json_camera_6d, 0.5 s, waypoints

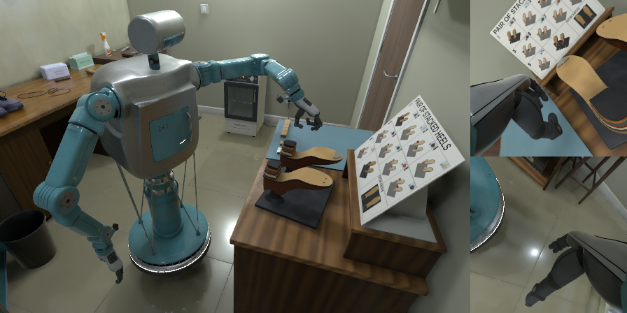R -535 485 1165, -48 60 64, 70 70 -14, 96, tips 15 -12 123, 21 106 124, 4 106 125. L 300 -111 1135, 2 84 54, -90 -22 37, 18, tips 17 -23 106, 17 -70 107, 7 -43 74. Base. Camera 1476, 1 -83 -55
{"right": {"position": [-0.535, 0.485, 1.165], "rotation": [0.532, -0.379, 0.757, 0.699, 0.702, -0.140], "gripper": 0.096, "thumb": [0.015, -0.012, 0.123], "index": [0.021, 0.106, 0.124], "middle": [0.004, 0.106, 0.125]}, "left": {"position": [0.300, -0.111, 1.135], "rotation": [-0.426, 0.496, -0.757, -0.905, -0.217, 0.367], "gripper": 0.018, "thumb": [0.017, -0.023, 0.106], "index": [0.017, -0.070, 0.107], "middle": [0.007, -0.043, 0.074]}, "base": [0.000, 0.000, 0.000]}

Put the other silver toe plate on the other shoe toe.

{"right": {"position": [-0.535, 0.485, 1.165], "rotation": [0.532, -0.379, 0.758, 0.698, 0.702, -0.139], "gripper": 0.096, "thumb": [0.015, -0.012, 0.123], "index": [0.021, 0.106, 0.124], "middle": [0.004, 0.106, 0.125]}, "left": {"position": [0.222, -0.080, 1.328], "rotation": [-0.303, 0.525, -0.795, -0.953, -0.147, 0.266], "gripper": 0.020, "thumb": [0.017, -0.022, 0.106], "index": [0.017, -0.071, 0.107], "middle": [0.007, -0.043, 0.074]}, "base": [0.000, 0.000, 0.000]}
